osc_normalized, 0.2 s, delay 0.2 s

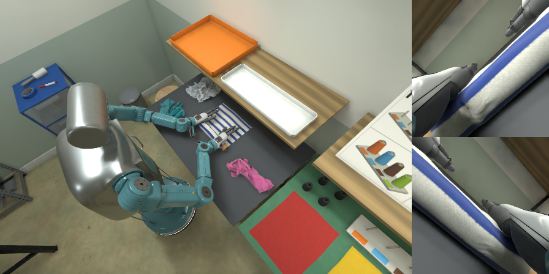R 591 -95 -13, 46 1 -89, 89 0 46, 30, tips 55 104 75, 27 143 97, 4 153 102. L 591 95 -12, 47 0 -88, -88 0 -47, 28, tips 50 -105 74, 27 -144 97, 4 -153 102. Base. Camera 243 -579 1073, 20 47 -86, 80 -59 -13

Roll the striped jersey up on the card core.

[0.000, 0.000, 0.000, 0.000, 0.000, 0.000, 0.40, -0.002, 0.007, 0.001, 0.000, 0.000, 0.000, 0.000, 0.000, 0.000, 0.000, 0.000, 0.000, 0.000, 0.000, 0.000, 0.40, 0.000, 0.000, 0.000, 0.000, 0.000, 0.000, 0.000, 0.000, 0.000, 0.000, 0.000, 0.000]
